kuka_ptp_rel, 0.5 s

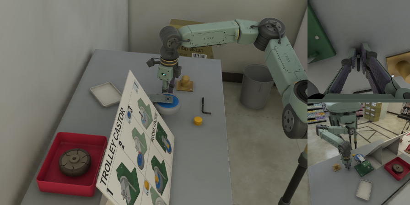R joints 79 107 -88 101 -73 88 37, 675 -225 841, 0 1 -100, -26 -96 -1, 12. Torso joints 563. Base. Camera 582 824 1653, 10 -77 -63, -99 -16 3

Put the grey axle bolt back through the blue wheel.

PTP_REL {A1 7.33, A2 -1.23, A3 10.73, A4 4.52, A5 4.78, A6 -2.55, A7 -7.42}
GRIP(0.0)
